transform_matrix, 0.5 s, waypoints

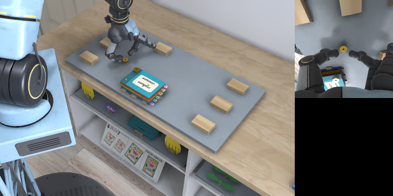R 439 348 45, 5 1 -100, 94 34 5, 27, tips 0 -26 158, 30 124 157, 0 24 160, -30 122 159. Camera 183 -741 973, 21 66 -72, 95 -31 0
matrix: -0.343 0.938 0.049 0.439 0.939 0.343 0.009 0.348 -0.008 0.049 -0.999 0.045; gripper: 0.027; thumb: 0.000 -0.026 0.158; index: 0.030 0.124 0.157; middle: 0.000 0.024 0.160; ring: -0.030 0.122 0.159

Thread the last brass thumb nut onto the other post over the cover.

matrix: -0.345 0.937 0.049 0.439 0.939 0.344 0.020 0.348 0.002 0.053 -0.999 0.038; middle: 0.000 0.024 0.161; ring: -0.030 0.125 0.157
